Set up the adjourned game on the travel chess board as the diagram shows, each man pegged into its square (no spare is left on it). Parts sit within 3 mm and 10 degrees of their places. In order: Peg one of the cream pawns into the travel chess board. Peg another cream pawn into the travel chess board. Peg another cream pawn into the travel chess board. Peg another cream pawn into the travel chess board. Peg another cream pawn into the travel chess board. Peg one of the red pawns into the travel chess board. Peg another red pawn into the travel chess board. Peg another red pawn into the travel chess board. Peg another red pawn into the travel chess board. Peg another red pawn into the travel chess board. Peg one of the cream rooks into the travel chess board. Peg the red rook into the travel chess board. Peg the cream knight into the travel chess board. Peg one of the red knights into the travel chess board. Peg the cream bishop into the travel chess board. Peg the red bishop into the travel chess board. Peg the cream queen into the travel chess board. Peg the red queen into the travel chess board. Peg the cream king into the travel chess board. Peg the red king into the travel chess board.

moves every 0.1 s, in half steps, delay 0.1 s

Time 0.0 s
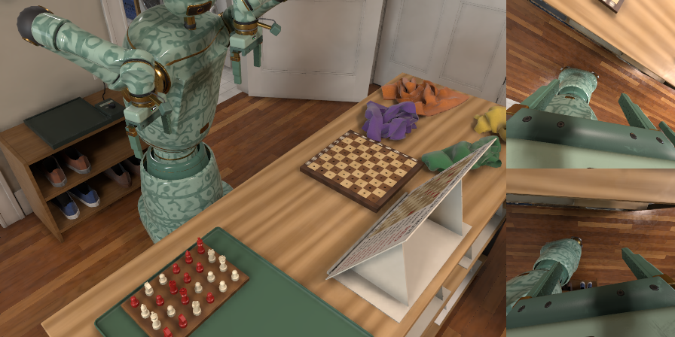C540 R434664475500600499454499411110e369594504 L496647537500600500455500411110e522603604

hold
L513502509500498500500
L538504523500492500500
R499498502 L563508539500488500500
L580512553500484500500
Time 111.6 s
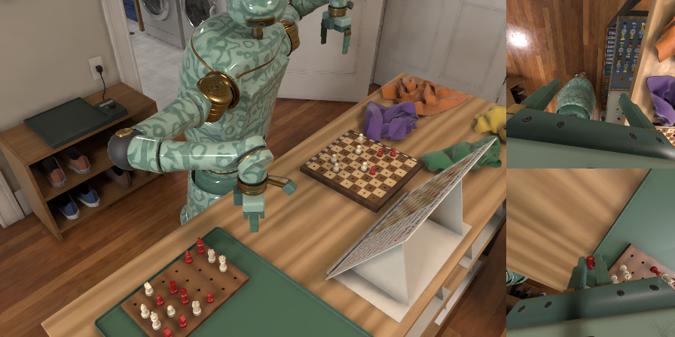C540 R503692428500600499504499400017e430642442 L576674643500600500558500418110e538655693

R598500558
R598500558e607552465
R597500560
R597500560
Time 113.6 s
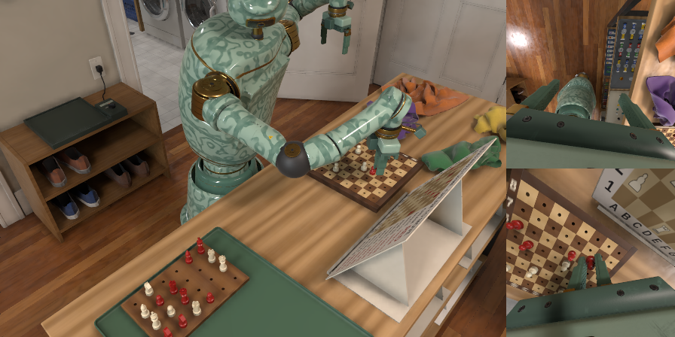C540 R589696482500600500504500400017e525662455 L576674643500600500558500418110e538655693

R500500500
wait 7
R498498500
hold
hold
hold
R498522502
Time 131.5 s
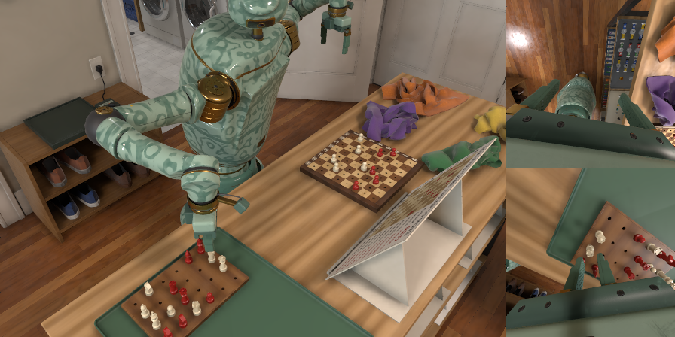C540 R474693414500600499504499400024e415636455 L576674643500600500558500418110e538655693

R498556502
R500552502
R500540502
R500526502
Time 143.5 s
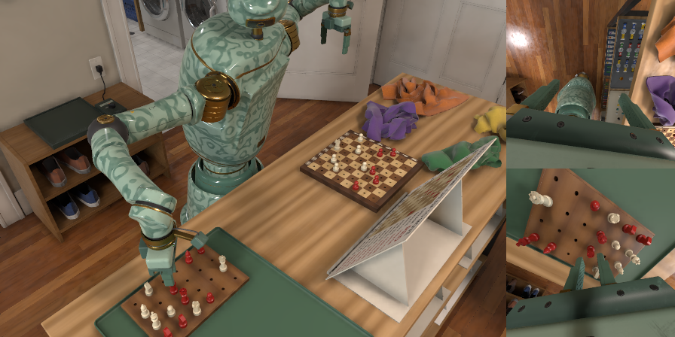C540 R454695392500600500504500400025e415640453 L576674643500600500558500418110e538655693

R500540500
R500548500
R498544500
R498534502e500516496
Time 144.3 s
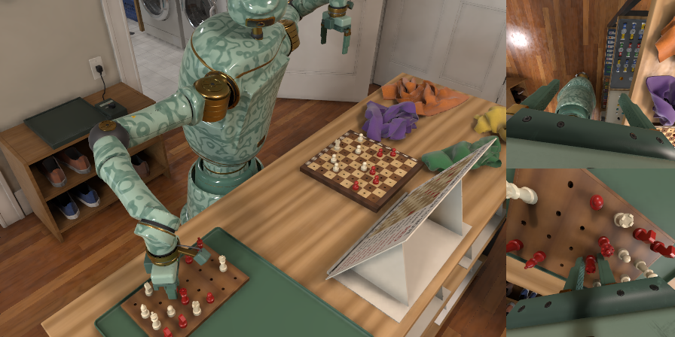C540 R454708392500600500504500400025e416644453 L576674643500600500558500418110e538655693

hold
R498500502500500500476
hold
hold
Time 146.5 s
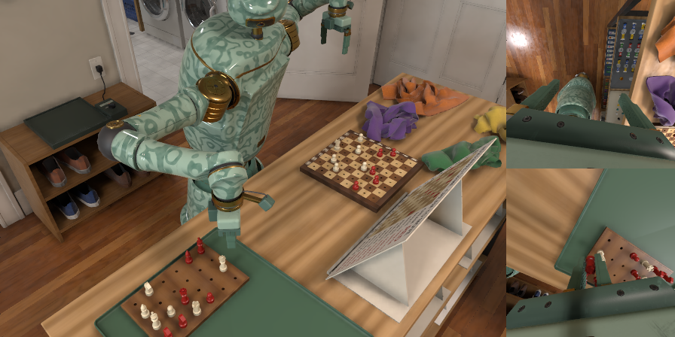C540 R490690414500600500504500400017e424640446 L576674643500600500558500418110e538655693

R590500555
R590500555
R590500553
R590500553
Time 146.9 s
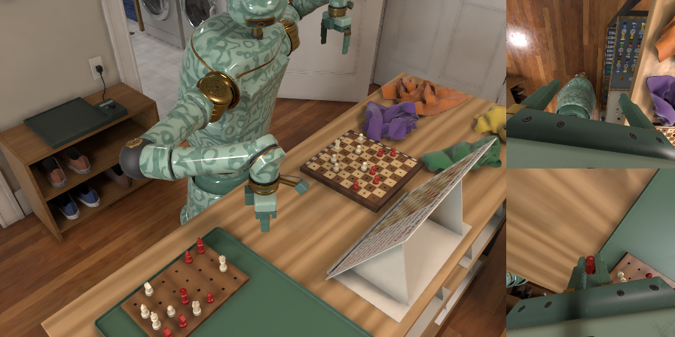C540 R509690427500600500504500400017e437647438 L576674643500600500558500418110e538655693

R590500553
R590502555e599530478
R590502555
R590502555
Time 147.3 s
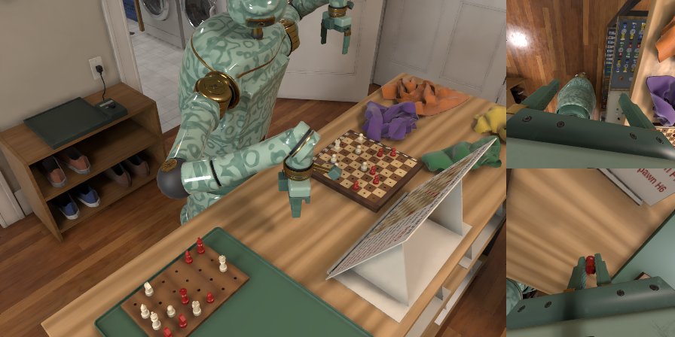C540 R531691440499600500504500400017e463657431 L576674643500600500558500418110e538655693

R590504555
R590504555
R588504555
R590504555
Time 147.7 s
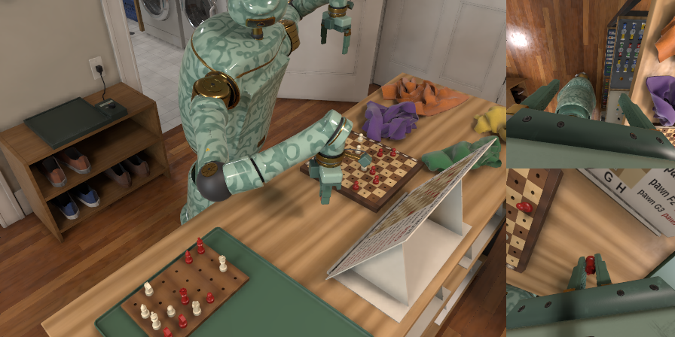C540 R548692451499600500504500400017e480659432 L576674643500600500558500418110e538655693

R590506553e599512528
R590506553498500498500e597514534
R588508553e592510540
R590508555e589506547
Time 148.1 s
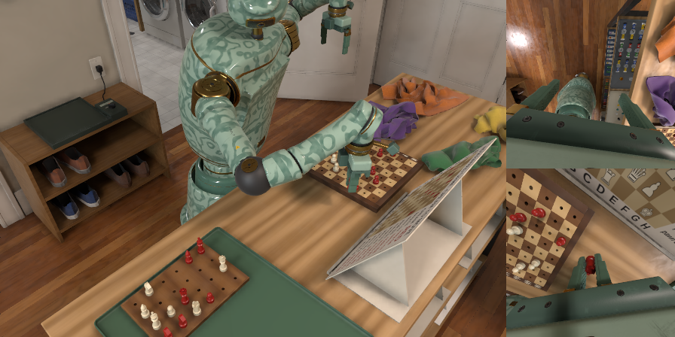C540 R568693463499600500504500400017e501660438 L576674643500600500558500418110e538655693

R590506553e586508555
R590508553
R584510551
R577510546
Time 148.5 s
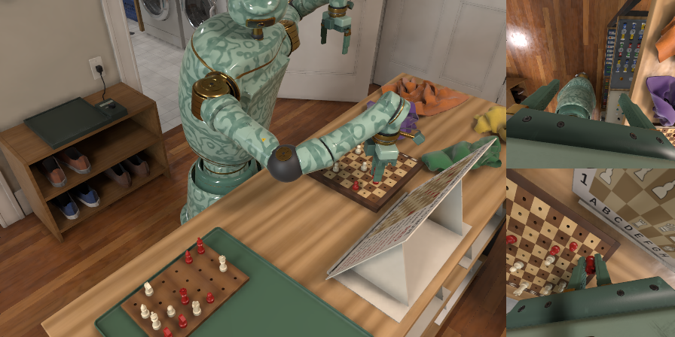C540 R589695476499600500504500400017e524661454 L576674643500600500558500418110e538655693

R560506536
R541504523
R521502511
R508502503
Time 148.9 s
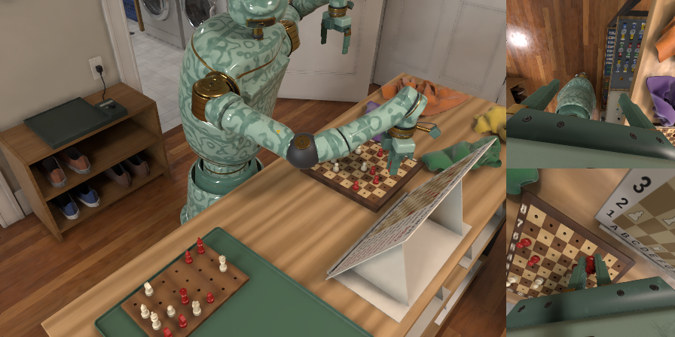C540 R598696482499600500504500400017e532661462 L576674643500600500558500418110e538655693

hold
hold
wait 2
R498498498
R496498498
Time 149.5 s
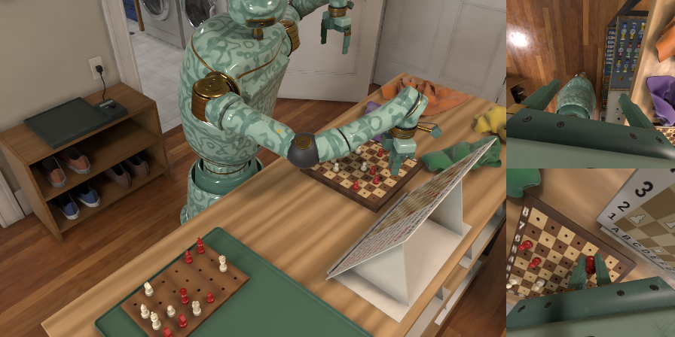C540 R599696482500600500504500400017e532661463 L576674643500600500558500418110e538655693

hold
hold
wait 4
R502504502
R503512504
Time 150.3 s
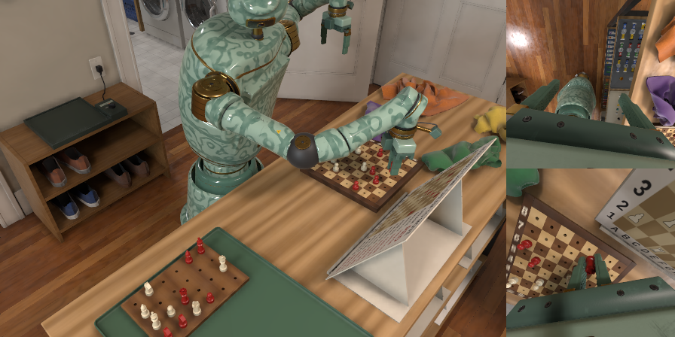C540 R598696482500600500504500400017e532661463 L576674643500600500558500418110e538655693

R501528504e499528508
R500540502
R500536500
R500524500
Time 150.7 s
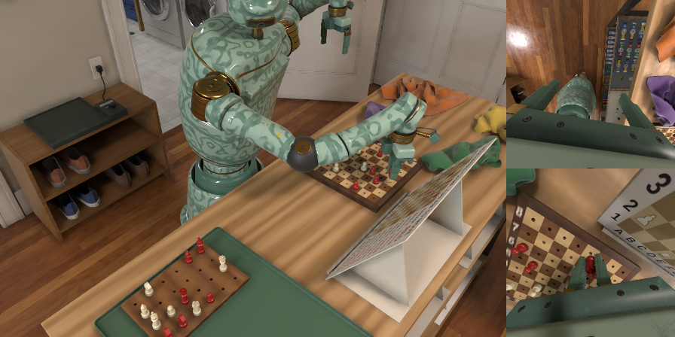C540 R599702483499600500504500400017e532666464 L576674643500600500558500418110e538655693

R498520502
R498518500
R500512500
hold
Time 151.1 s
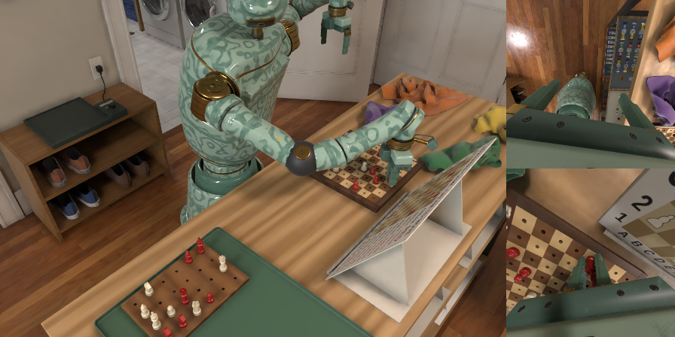C540 R599707483500600500504500400017e531669465 L576674643500600500558500418110e538655693

hold
R498502500500500500510
R498502500500500500508
hold
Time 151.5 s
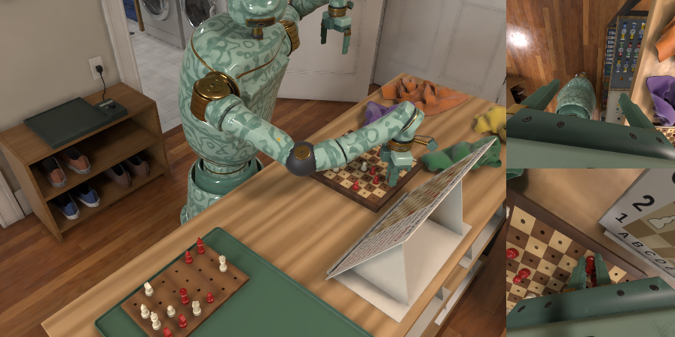C540 R599707483500600500504500400022e531669465 L576674643500600500558500418110e538655693

hold
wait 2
R500484500
R500466500
R498456500
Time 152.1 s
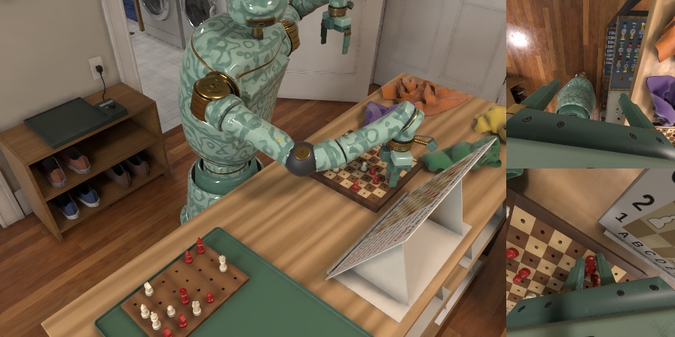C540 R599706483500600500504500400025e532669465 L576674643500600500558500418110e538655693

R494458497
R473466487500502500500
R447476471500506500500
R425482458500508500500
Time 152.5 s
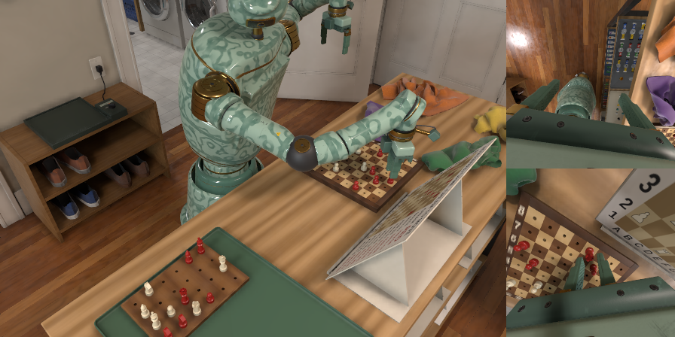C540 R596697481500600500503500400025e528662458 L576674643500600500558500418110e538655693

R411488451502508500500e424498430
R403492450502508502500e416500433
R404492448502510502500e413494439
R404494448500510502500e410490447
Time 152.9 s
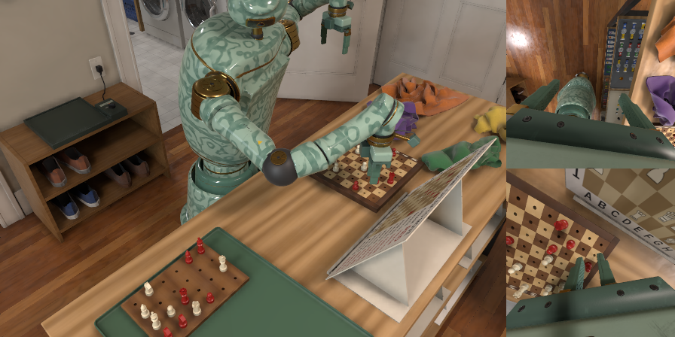C540 R580695472501600500498500400025e515662446 L576674643500600500558500418110e538655693

R404494448500510502500e407490454
R404494448502510502500e404490460
R404494448502508502500e401490468
R403494450502508502500e398490475
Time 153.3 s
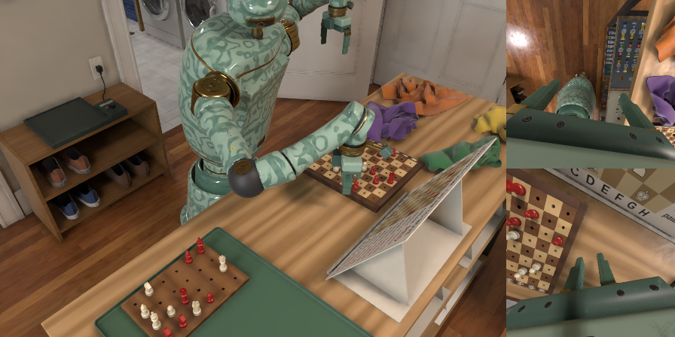C540 R560694460501600500490500400025e495660435 L576674643500600500558500418110e538655693

R403494450500510502500e397490483
R404496448500510502500
R406496446502508502500
R404496448502508502500
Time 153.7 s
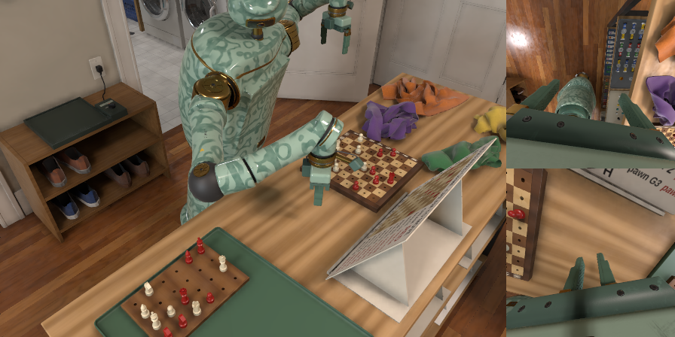C540 R540692449501600500483500401025e472658431 L576674643500600500558500418110e538655693

R405496450500510502500
R406498448500510502500
R406498448500510502500
R406498448500510500500
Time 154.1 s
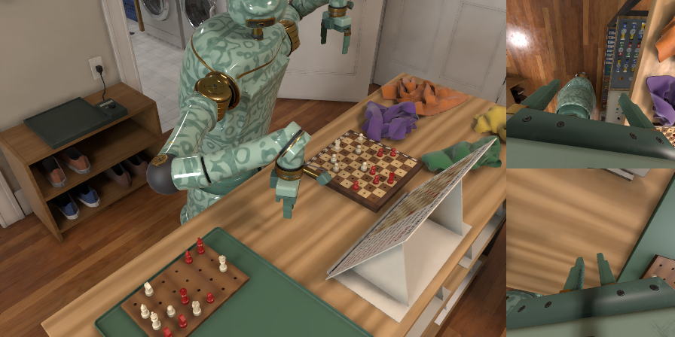C540 R517692436500600500476500403025e443651435 L576674643500600500558500418110e538655693

R406498448500508500500
R406500448500508502500
R406500448500510502500
R406500448500510500500
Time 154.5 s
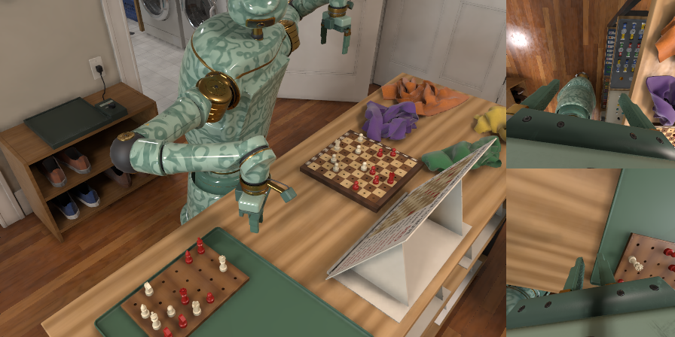C540 R499692425500600500471500404025e429643442 L576674643500600500558500418110e538655693

R406500448500508500500e448484544
R408502448500508500500e457492539
R408504448500510500500e463494536
R406506448498510502500e470498531
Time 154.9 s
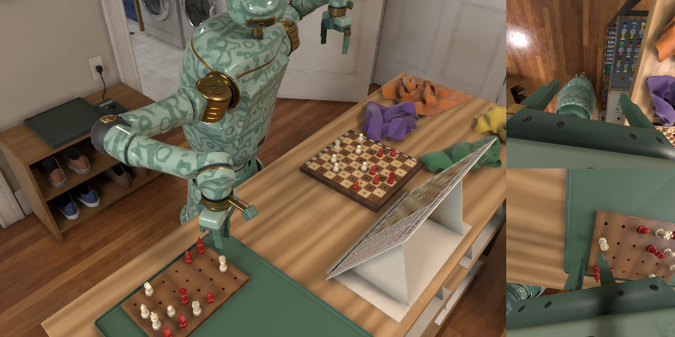C540 R477692412501600501464501407025e416638453 L576674643500600500558500418110e538655693

R407506450498510502500e474502527
R408508448500510502500e481504520
R408508448500508502500e488506513
R413508451500508500500e493508507
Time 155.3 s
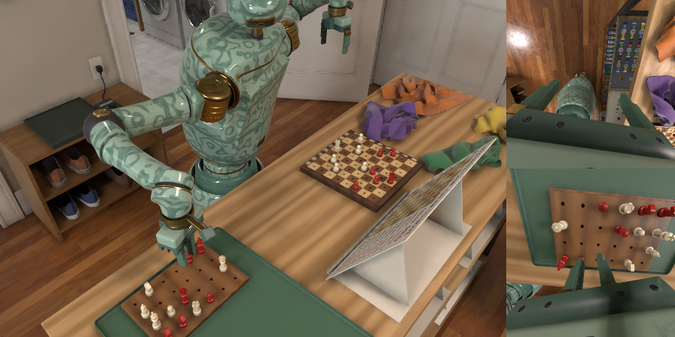C540 R459694403500600500457500410025e412639457 L576674643500600500558500418110e538655693

R421508456498508500500e496510503
R438506464498506502500
R457504476498504502500
R479502487
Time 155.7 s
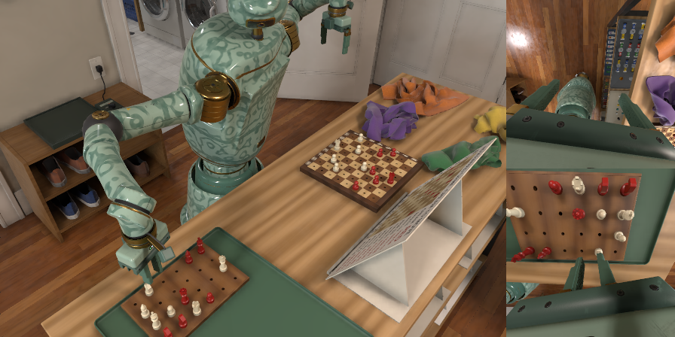C540 R442696393501600500453501412025e411641458 L576674643500600500558500418110e538655693

hold
hold
R500498500
hold
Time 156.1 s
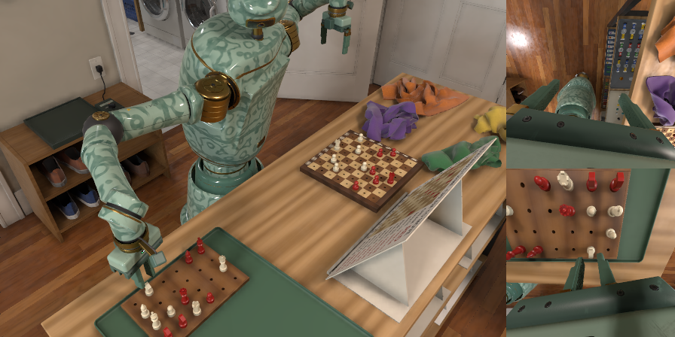C540 R440696391500600500452500412025e411641458 L576674643500600500558500418110e538655693

hold
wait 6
R500518500
R500536500
R500542500
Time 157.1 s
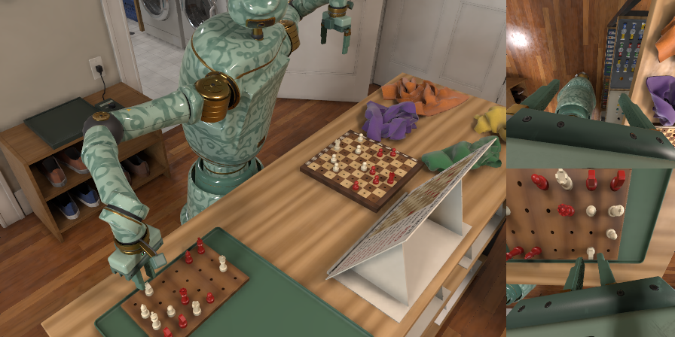C540 R440698391500600500452500412025e411641458 L576674643500600500558500418110e538655693

R500538500
R500530502
R500522500
R500514500e500510496
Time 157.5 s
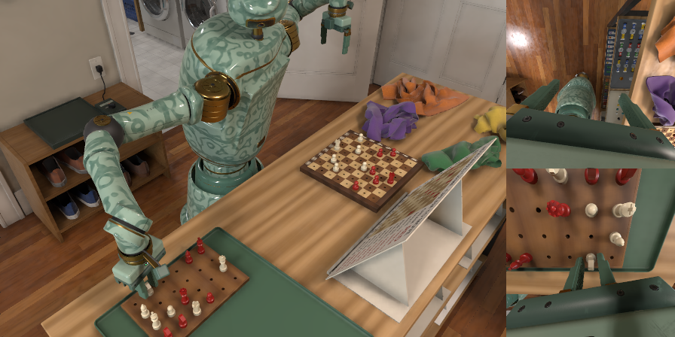C540 R439706391500600500452500412025e411643457 L576674643500600500558500418110e538655693

R500508500e500510496
hold
hold
R500498502500500500476
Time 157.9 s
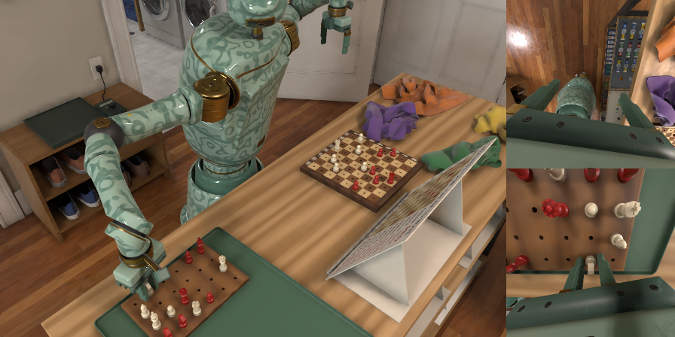C540 R440708391500600500452500412025e411644457 L576674643500600500558500418110e538655693

hold
hold
hold
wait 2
R500486500
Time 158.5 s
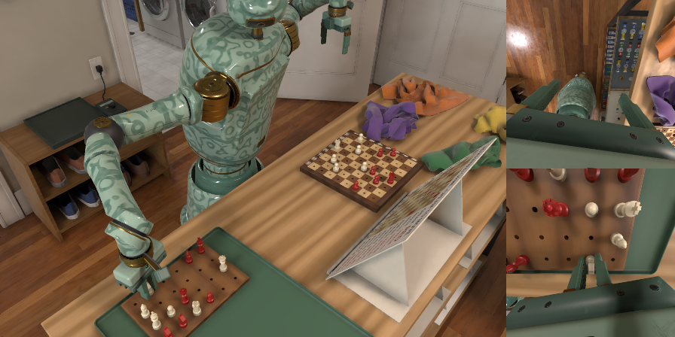C540 R439708391500600500452500412016e411644457 L576674643500600500558500418110e538655693

R504474502
R523466513500498500500
R545462526500496500500
R566460540502494500500
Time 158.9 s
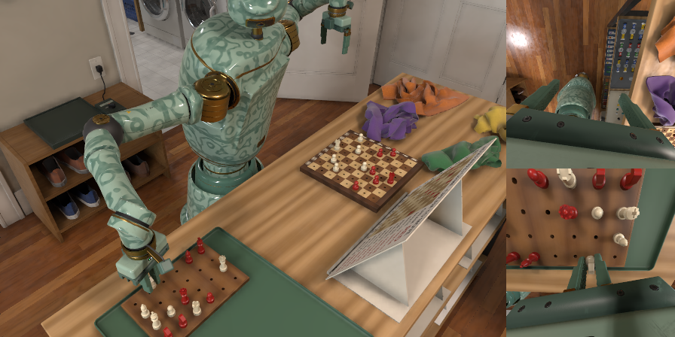C540 R445701394500600499453499412016e411642458 L576674643500600500558500418110e538655693

R579460548502492500500e502488500
R584462553502492500500
R584466553502492498500
R584472555502492498500
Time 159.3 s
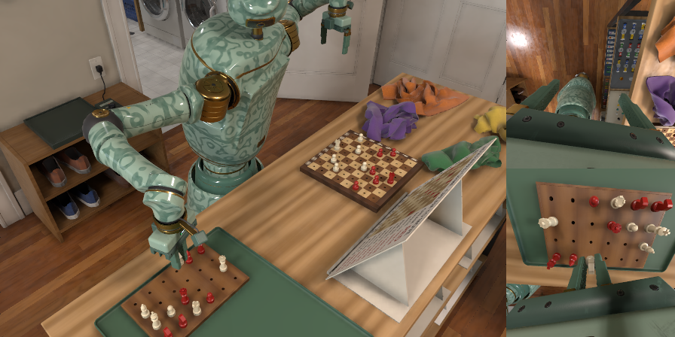C540 R460694404499600500458499409016e411639458 L576674643500600500558500418110e538655693

R584480557500492498500e518494482
R584488557500490500500e521502476
R581494558502490500500e528504471
R581498560502492498500e532506468
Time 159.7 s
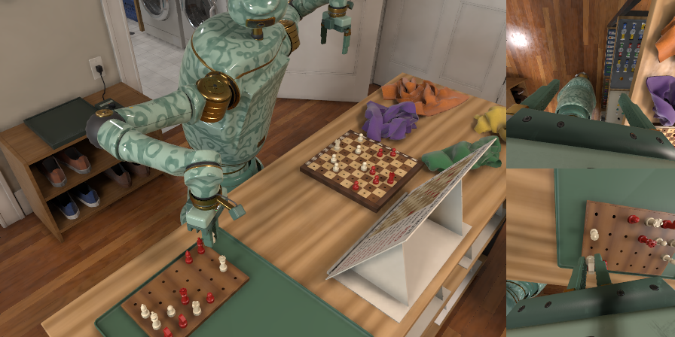C540 R477690416499600499464499407016e415637454 L576674643500600500558500418110e538655693

R581500560502492498500e537512464
R579500560500490498500e543516461
R579500560500492500500e554522456
R577500562502492500500e560530455
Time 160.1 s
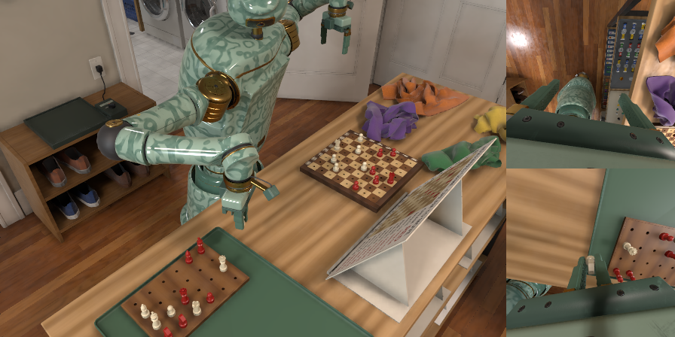C540 R495690429500600499470499405016e423640447 L576674643500600500558500418110e538655693

R577502564502492498500
R577502564500490498500
R575502564500490500500
R574502566500492500500
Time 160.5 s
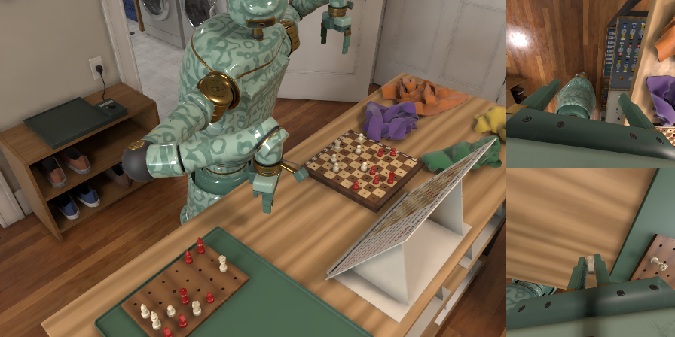C540 R511690443500600500476500403016e438648437 L576674643500600500558500418110e538655693

R574502568500492500500e602542472
R572504569500492500500
R570504569500492498500
R570504569500492498500
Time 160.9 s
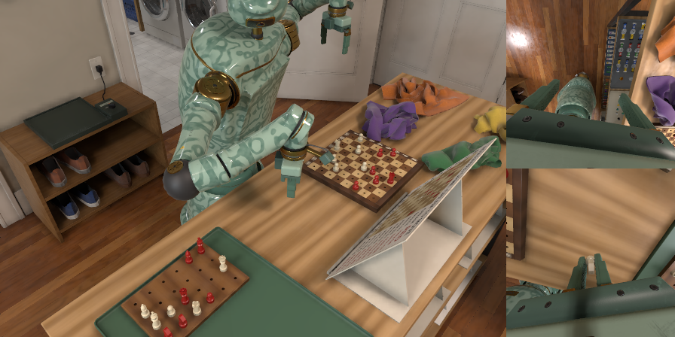C540 R527691458499600499482499402016e461657431 L576674643500600500558500418110e538655693

R570504569502492498500
R568506571502492500500
R566506573500490500500
R566506573500490498500
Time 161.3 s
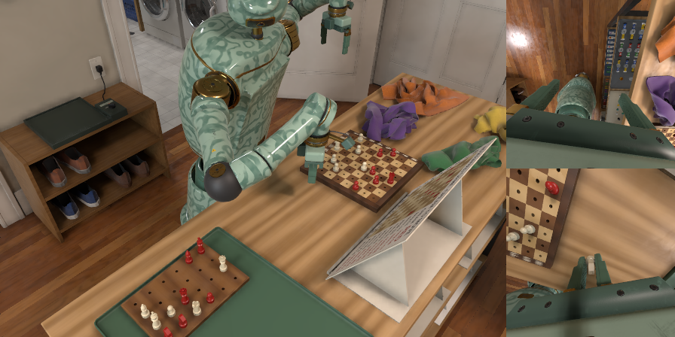C540 R544693475499600499489499401016e489660434 L576674643500600500558500418110e538655693

R565506575500492498500
R565508575500492498500
R563508574502492498500
R558508572502492498500
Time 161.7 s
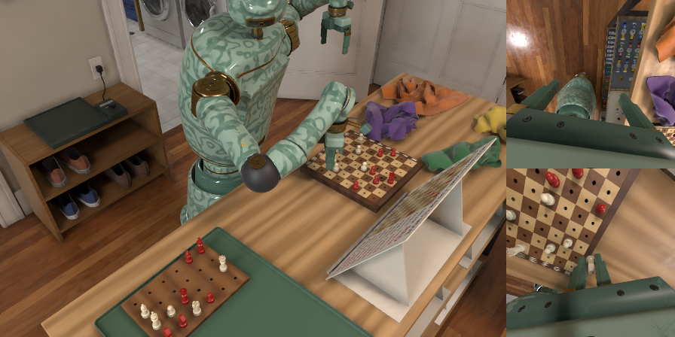C540 R556694489499600499495499400016e505660440 L576674643500600500558500418110e538655693

R552508565502492498500e569514547
R542506552e551516541
R530504536500496498500
R514502518
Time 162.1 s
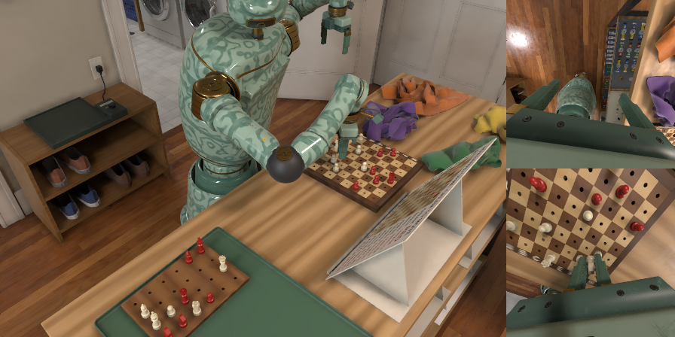C540 R566696502499600500500500400016e520661450 L576674643500600500558500418110e538655693

R503502506
hold
hold
hold
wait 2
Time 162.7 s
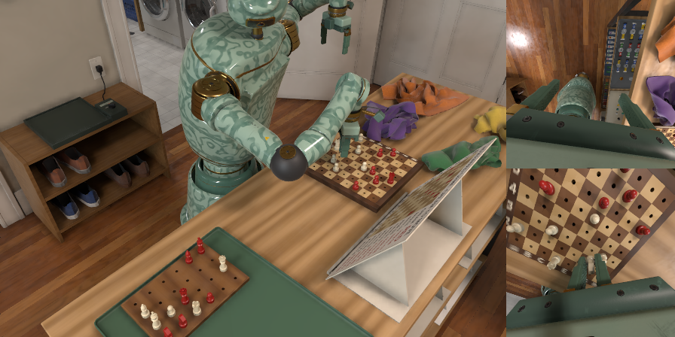C540 R567696504500600500501500400016e522662452 L576674643500600500558500418110e538655693

R498524498
R499546496
R499542496
R500526498
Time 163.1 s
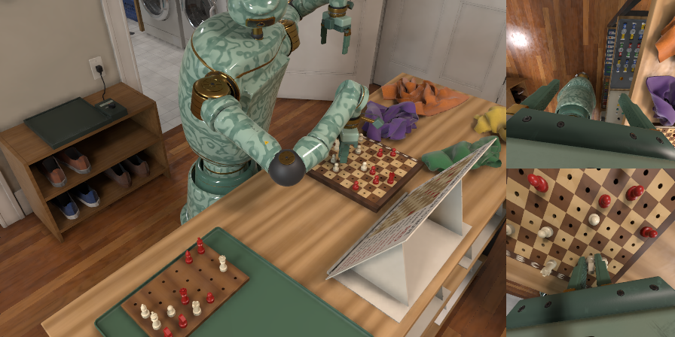C540 R567703503499600500501500400016e521666452 L576674643500600500558500418110e538655693

R500518500
R500518500e496524503
R498512500
hold
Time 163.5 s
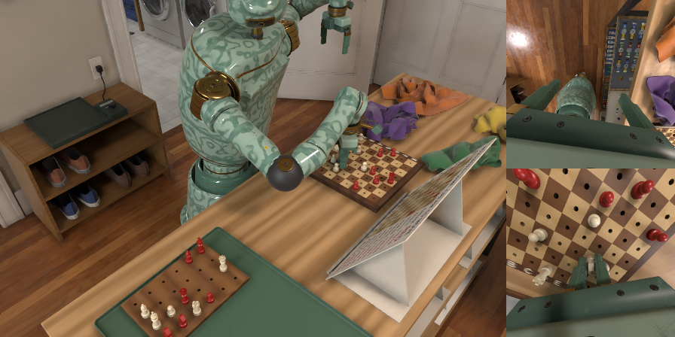C540 R567707503500600500500500400016e520671452 L576674643500600500558500418110e538655693

hold
R500502500502500500510
R500502500502500500508
hold
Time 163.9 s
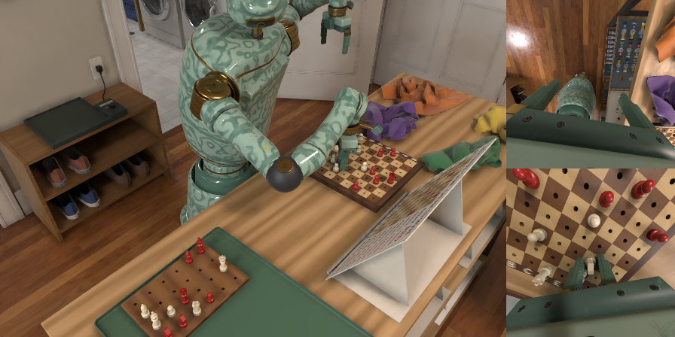C540 R567707503500600500500500400026e520671453 L576674643500600500558500418110e538655693

hold
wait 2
R500484500
R500466500
R498454502
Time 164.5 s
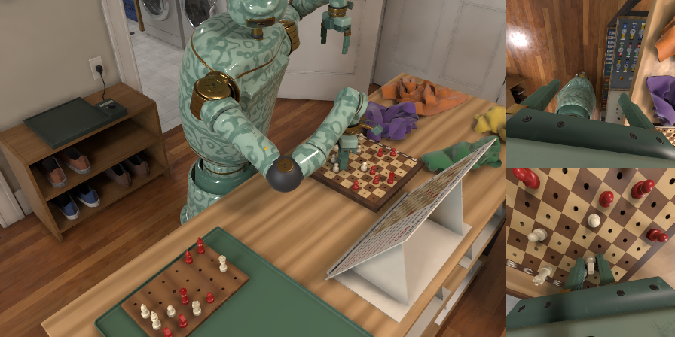C540 R567705503500600500501500400024e520668452 L576674643500600500558500418110e538655693

R494454497500502500500
R479462475500504500500
R462474453500508500500e456482462
R444482433500510500500e431490451
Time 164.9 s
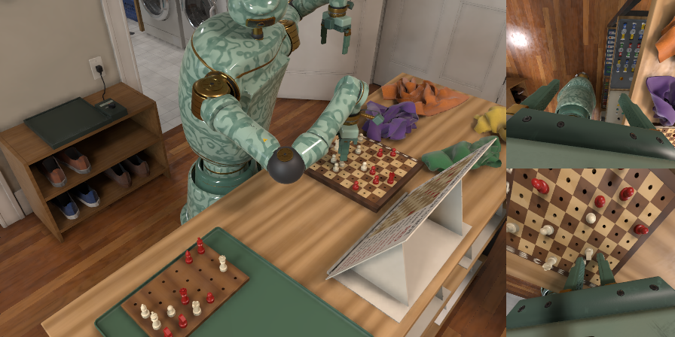C540 R566697501500600500499500400024e519662449 L576674643500600500558500418110e538655693

R431488419500512502500e410492445
R426490414500514502500e398492447
R426492412500514502500e393492454
R428492413500514502500e390490464
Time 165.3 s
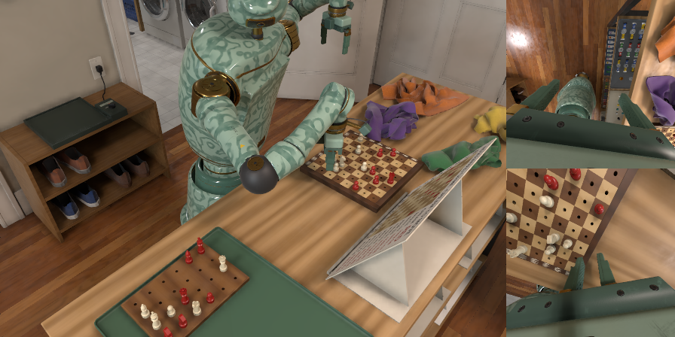C540 R552694485500600500490500400024e501660438 L576674643500600500558500418110e538655693

R428492413500514502500e387490472
R426494414500514502500e387490482
R426494412500516502500e386490492
R428494413498514502500
